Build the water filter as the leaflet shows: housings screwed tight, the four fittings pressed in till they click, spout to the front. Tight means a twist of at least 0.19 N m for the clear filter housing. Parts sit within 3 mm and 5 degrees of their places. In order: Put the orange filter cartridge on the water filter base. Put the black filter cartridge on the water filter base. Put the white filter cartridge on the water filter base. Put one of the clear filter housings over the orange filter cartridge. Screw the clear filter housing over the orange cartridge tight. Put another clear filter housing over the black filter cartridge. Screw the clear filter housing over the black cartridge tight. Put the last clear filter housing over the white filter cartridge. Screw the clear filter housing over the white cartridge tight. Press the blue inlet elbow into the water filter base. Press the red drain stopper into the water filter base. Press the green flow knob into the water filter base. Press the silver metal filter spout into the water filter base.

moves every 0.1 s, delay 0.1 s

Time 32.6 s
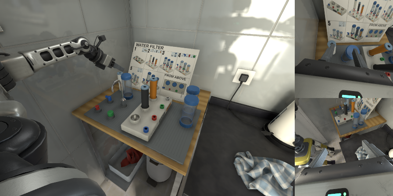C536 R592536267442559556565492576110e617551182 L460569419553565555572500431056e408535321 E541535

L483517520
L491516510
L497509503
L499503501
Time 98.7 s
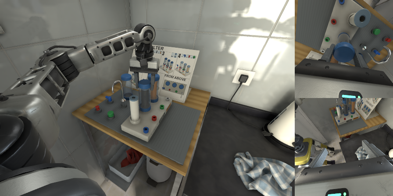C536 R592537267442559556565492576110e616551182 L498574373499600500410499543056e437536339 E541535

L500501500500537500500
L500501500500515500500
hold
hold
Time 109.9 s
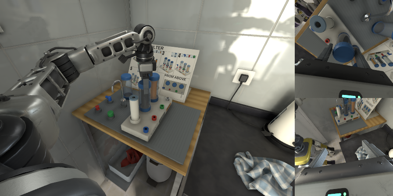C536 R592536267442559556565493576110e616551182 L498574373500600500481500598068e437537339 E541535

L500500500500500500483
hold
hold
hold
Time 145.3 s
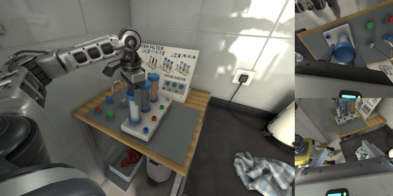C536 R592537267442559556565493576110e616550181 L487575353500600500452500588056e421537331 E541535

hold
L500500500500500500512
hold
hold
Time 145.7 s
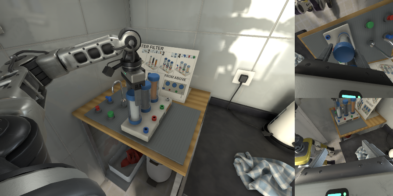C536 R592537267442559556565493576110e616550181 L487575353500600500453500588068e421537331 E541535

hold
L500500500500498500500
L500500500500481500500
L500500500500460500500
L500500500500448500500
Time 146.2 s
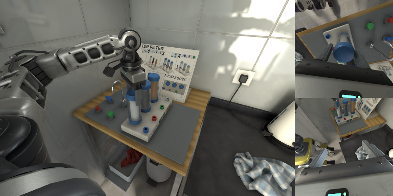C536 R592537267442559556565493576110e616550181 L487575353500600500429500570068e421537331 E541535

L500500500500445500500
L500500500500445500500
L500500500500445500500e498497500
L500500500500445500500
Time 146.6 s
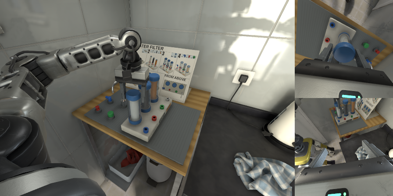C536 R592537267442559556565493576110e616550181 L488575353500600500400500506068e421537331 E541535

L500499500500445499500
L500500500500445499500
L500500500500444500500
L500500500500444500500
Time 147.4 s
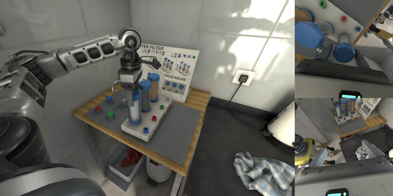C536 R592537267442559556565493576110e616550181 L488575353500600500502500400068e421538331 E541535

Re500503503 L500500500500445500500
L500500500500445500500
L500500500500445500500
L500500500500445500500
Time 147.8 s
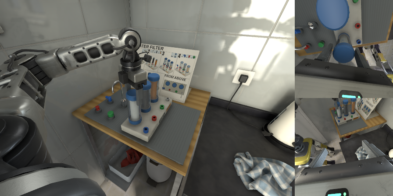C536 R592537267442559556565493576110e616551182 L487575353500600500581500442068e421537331 E541535

L500500500500445500500
L500500500500444500500
L500500500500444500500
L500500500500445500500
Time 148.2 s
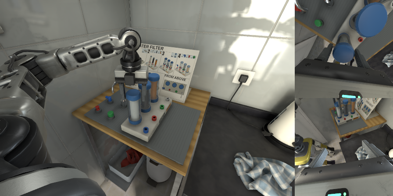C536 R592537267442559556565493576110e616551182 L487575353500600500599500511068e421537331 E541535

L500500500500445500500e498498500
L500500500500445500500
L500500500500445500500
L500500500500445500500
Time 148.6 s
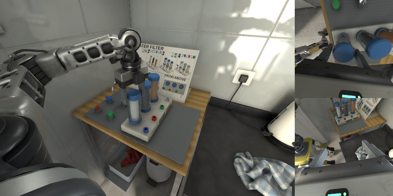C536 R592537267442559556565493576110e616551182 L487575353500600500559500580068e421537331 E541535

L500500500500446500500
L500500500500463500500
L500500500500485500500
hold
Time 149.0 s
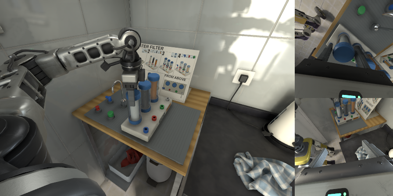C536 R592537267442559556565493576110e616551182 L487575353500600500500500600068e421537331 E541535

L500500500500500500483
hold
L500500500
hold
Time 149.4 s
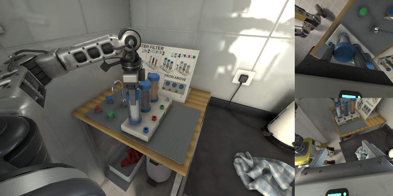C536 R592537267442559556565492576110e616551182 L487575353500600500499500600056e421537331 E541535

L500500500500502500500
L500500500500518500500
L500500500500539500500
L500500500500550500500e500497501
L500500500500552500500
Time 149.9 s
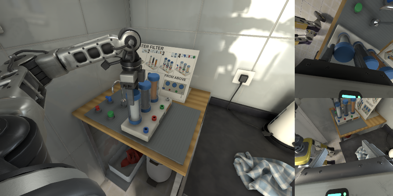C536 R592537267442559556565493576110e616551182 L487575353500600500536500593056e421537331 E541535

L500500501500552500500
L500500501500553500500
L500500501500553500500
L500500501500553500500
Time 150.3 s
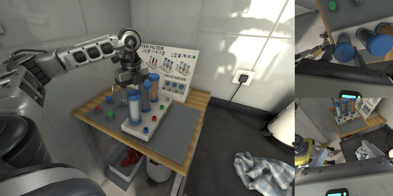C536 R592537267442559556565492576110e616551182 L487575353500600500592500540056e421537331 E541535

L500500501500552500500
L500500501500552500500
L501500501500553500500
L501500501500553500500
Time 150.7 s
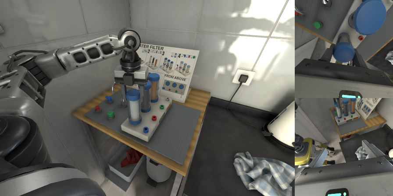C536 R592537267442559556565492576110e616551182 L487575353500600500593500463056e421537331 E541535

L501500501500553500500e500498501
L501500501500552500500
L501500501500552500500
L501500501500553500500
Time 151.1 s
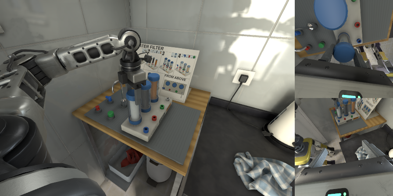C536 R592537267442559556565492576110e616551182 L487575353500600500540500408056e421537331 E541535

L501500501500553500500
L501500500500553500500
L501500500500553500500
L501500500500553500500
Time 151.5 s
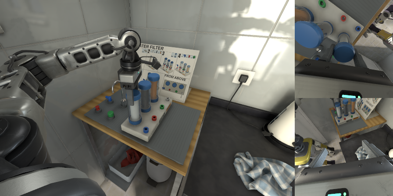C536 R592537267442559556565493576110e616551182 L487575353500600500463500407056e421537331 E541535

L501500500500552500500e498498500
L501500500500551500500
L501500500500536500500
L501500500500517499500
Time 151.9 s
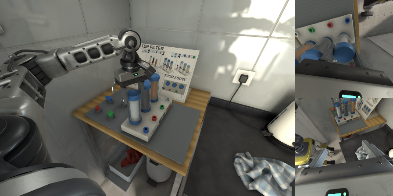C536 R592537267442559556565492576110e616551182 L487575353500600500411499455056e421537331 E541535

L501501500
hold
L501501500500504500514
hold
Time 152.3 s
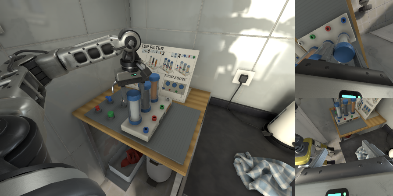C536 R592537267442559556565492576110e616551182 L487575353500600500408500460056e421537331 E541535

hold
hold
L499499500500499500500
L500496500500485500500
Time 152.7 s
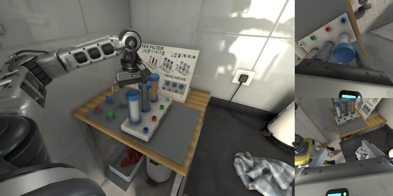C536 R592537267442559556565493576110e616551182 L487576353500600500408500462071e421537331 E541535

L500492500500467500500
L500491500500457500500
L500491500500454500500
L500491500500454500500
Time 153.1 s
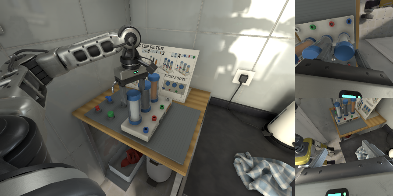C536 R592537267442559556565493576110e616551182 L487572353500600500436500423071e421537332 E541535

L500490500500455500500
L500490500500455500500
L500490500500455500500e501495501
L500490500500454500500e501495501
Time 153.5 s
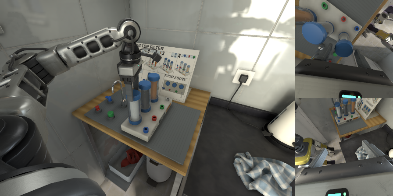C536 R592537267442559556565493576110e616551182 L487568353500600500499500400071e422536332 E541535

L500491500500455500485e501496501
L497490503500469500500
L492488508501485500500
L483490517502492499500
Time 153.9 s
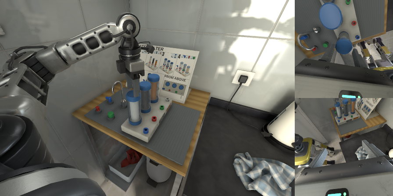C536 R592538267442559556565493576110e616551181 L487565354500600500550500414056e422535332 E541535

L474493527502491497500
L467497534502489497500
L464500536503487497500
L464502537504487497500
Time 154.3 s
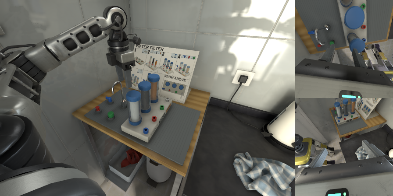C536 R592538267442559556565493576110e616551181 L473562368504600504565500424056e416535328 E541535

L464502537504487497500
L466504534503488498500
L469507531503489498500
L473510528503490498500
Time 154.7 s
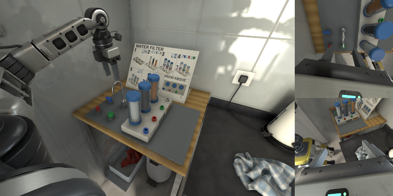C536 R592538267442559556565492576110e616551181 L460564382507599509576500436056e412535325 E541535

L476513524503491498500
L481518520502493499500
L483522517502494499500
L486527515502495499500
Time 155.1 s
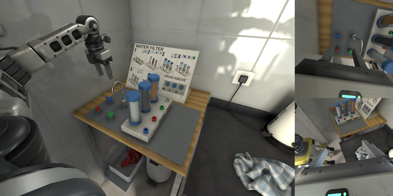C536 R592538267442559556565492576110e616551181 L450570392508599513584500445056e411535324 E541535

L489531512501496499500
L492535508501497499500
L495539505
L497534503501499500500
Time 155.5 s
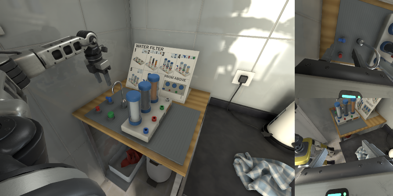C536 R592538267442559556565493576110e616551181 L445587396509599515587500450056e410536323 E541535

L499526501
L500515500
hold
hold
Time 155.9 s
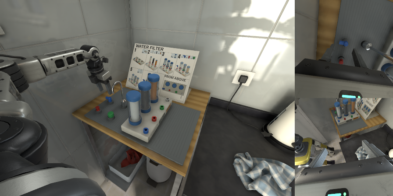C536 R592538267442559556565493576110e616551181 L445594397509598515587500451056e410537323 E541535

L500500500
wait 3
Re501505504 L501510502e501510502
L501521504e505513504
L502526505e505509505
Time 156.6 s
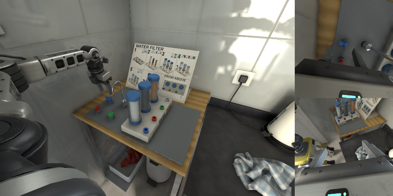C536 R592536267442559556565492576110e617551183 L445596397509598515587500451056e411538324 E541535

L502524504e505504504
L501520502e503503503
L501515501
L500507501
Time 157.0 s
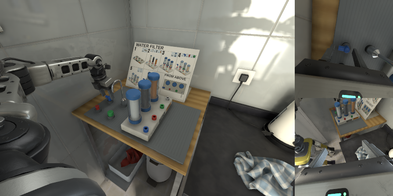C536 R592536267442559556565493576110e617551182 L446605399509598515587500451056e412540325 E541535

hold
hold
L500500500500499500460
L500500500500499500460
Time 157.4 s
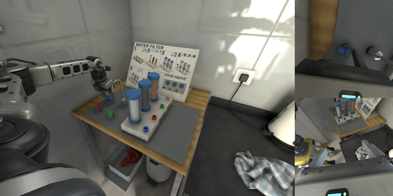C536 R592536267442559556565493576110e617551182 L446606399509598515587500451051e412540325 E541535

L500500500500500500465
hold
hold
hold
L500487500
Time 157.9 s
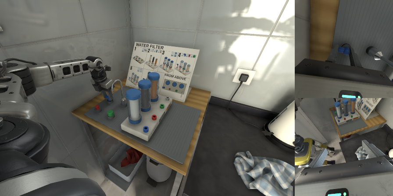C536 R592536267442559556565493576110e617551182 L446606399509598515587500451035e412540325 E541535

L500475499
L498471494500498500500
L496474488499497500500
L493477481499494500500
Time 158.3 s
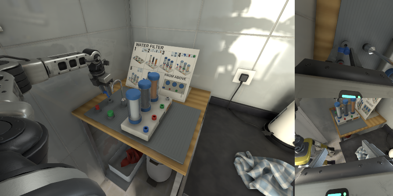C536 R592536267442559556565493576110e617551182 L445595396508598515588500453035e409537322 E541535

L491481473500492500500
L488486463500489500500
L485491456499487500500
L486495454499486500500
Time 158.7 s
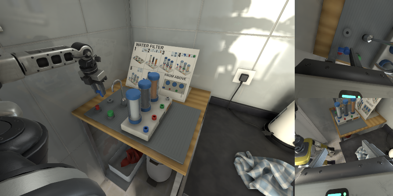C536 R592536267442559556565493576110e617551182 L440588381505598517595500468035e399530310 E541535

L489497455499485499500
L494498458499484499500e484488467
L498498462499484500500
L503497466499484500500
